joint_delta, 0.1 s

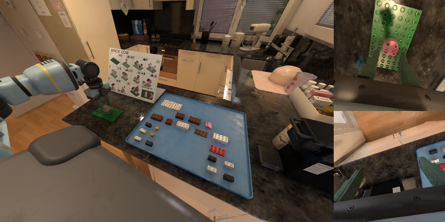R joints 4 118 45 135 128 -89 59, 289 -285 1169, 0 0 -100, 0 100 0, 110. L joints 111 87 -94 92 90 -88 -80, 400 584 980, 0 0 -100, 100 9 0, 39. Torso joints 462. Base. Head 30 43. Camera 150 41 1385, 64 36 -68, 49 -87 0

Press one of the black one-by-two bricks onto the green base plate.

R499500500500499500500500 L504483520562502475574489 B500500500
